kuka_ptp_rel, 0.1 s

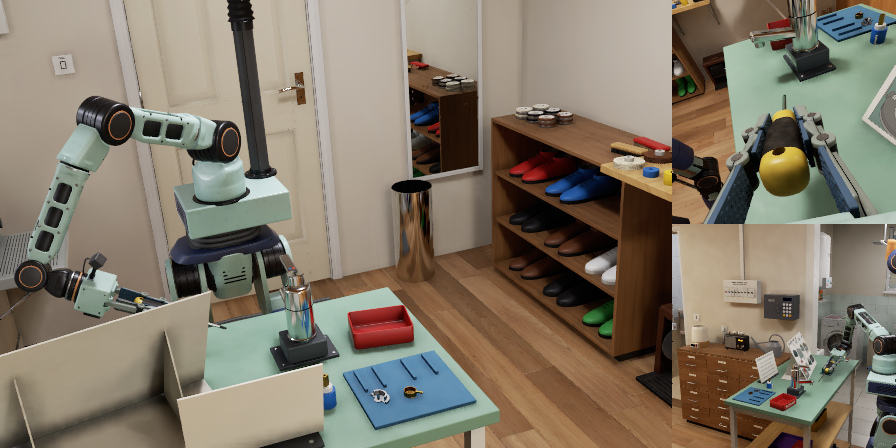R joints 48 62 -11 86 50 93 16, 405 -210 104, 22 87 -43, 97 -22 5, 28. Torso joints 442. Base. Camera 1865 -289 838, -88 29 -37, 34 94 -8

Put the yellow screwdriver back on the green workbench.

PTP_REL {A1 0.71, A2 2.87, A3 0.29, A4 -2.26, A5 0.21, A6 0.59, A7 0.43}
GRIP(19.1)
